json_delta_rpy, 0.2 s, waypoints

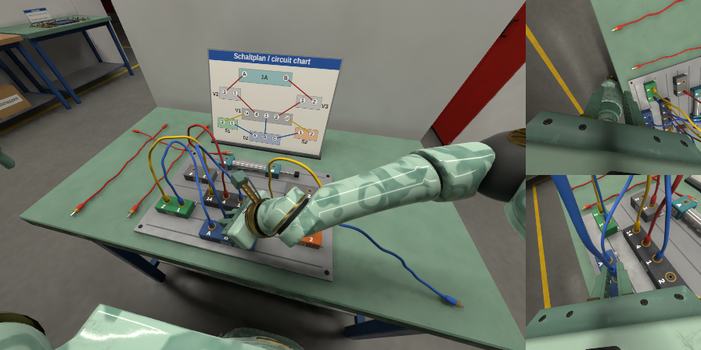R 345 148 101, 22 70 -68, 96 -29 1, 13. L 264 518 278, 1 -1 -100, 82 -57 1, 34. Base. Head 12 47. Camera 140 17 503, 66 14 -74, 21 -98 0

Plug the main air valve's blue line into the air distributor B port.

{"right": {"position": {"x": -0.9, "y": -0.7, "z": -4.1}, "rotation": {"roll": 0.1, "pitch": 0.0, "yaw": 0.1}, "grip": 0.00}, "left": {"position": {"x": -0.6, "y": -0.3, "z": -0.7}, "rotation": {"roll": -0.1, "pitch": 0.1, "yaw": 0.2}}, "base": {"forward": -0.1, "left": 0.0, "turn_left": 0.0}, "head": {"pan": -0.1, "tilt": 0.0}}
